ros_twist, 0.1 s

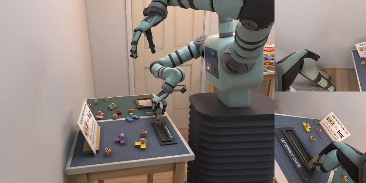R 364 67 68, -2 0 -100, 94 35 -1, 12, tips 13 22 104, 12 56 105, 5 38 53. L 435 353 407, 0 1 -100, -64 -77 -1, 81, tips 13 10 103, 18 -89 104, 3 -90 105. Base. Camera 446 1021 497, 2 -95 -31, -100 -1 -4

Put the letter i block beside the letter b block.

right_twist: {linear: {x: 0.005, y: 0.038, z: -0.036}, angular: {x: 0.00, y: -0.06, z: -0.48}}
right_gripper: {position: 0.000}
right_thumb: {thumb_x: 0.000, thumb_y: 0.000, thumb_z: 0.000}
right_index: {index_x: 0.000, index_y: 0.000, index_z: 0.000}
right_middle: {middle_x: 0.000, middle_y: 0.000, middle_z: 0.000}
left_twist: {linear: {x: 0.000, y: 0.000, z: 0.000}, angular: {x: 0.00, y: 0.00, z: 0.00}}
left_gripper: {position: 0.081}
left_thumb: {thumb_x: 0.000, thumb_y: 0.000, thumb_z: 0.000}
left_index: {index_x: 0.000, index_y: 0.000, index_z: 0.000}
left_middle: {middle_x: 0.000, middle_y: 0.000, middle_z: 0.000}
cmd_vel: {linear: {x: 0.000, y: 0.000}, angular: {z: 0.00}}
